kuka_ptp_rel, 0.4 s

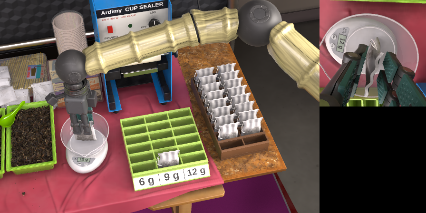R joints 109 21 62 68 114 78 16, 924 -101 106, 1 0 -100, 41 -91 0, 26. Torso joints 422. Base. Camera 235 639 1274, 34 -58 -74, -87 -48 -2

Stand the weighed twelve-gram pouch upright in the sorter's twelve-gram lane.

PTP_REL {A1 0.12, A2 0.20, A3 0.01, A4 0.35, A5 -0.03, A6 -0.08, A7 0.11}
GRIP(2.8)
